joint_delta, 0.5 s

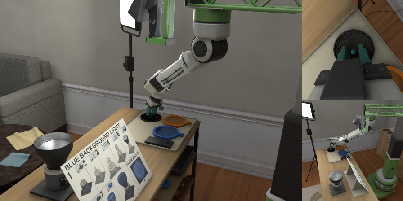R joints 4 52 69 39 -34 -51 -39, 925 -299 838, 42 -8 -90, -19 -98 0, 38. Torso joints 597. Base. Camera -286 984 1608, 64 -68 -36, -72 -69 1

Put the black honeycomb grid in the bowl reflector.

R511500493477498513510462 B500500500
